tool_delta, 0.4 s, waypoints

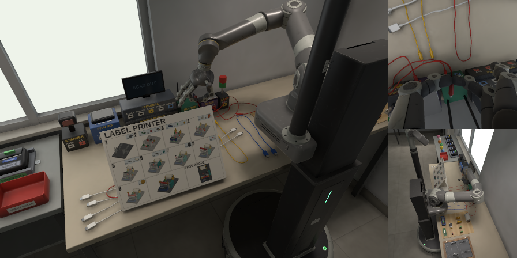R 2 671 1047, -19 98 -4, -95 -19 -24, 0, tips 0 -12 158, 30 95 176, 0 8 160, -30 94 176. Base. Camera 816, -1 63 78, 100 2 0

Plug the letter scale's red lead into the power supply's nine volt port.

R523575563499501493500t500505497i500500500m500491495 B500500500
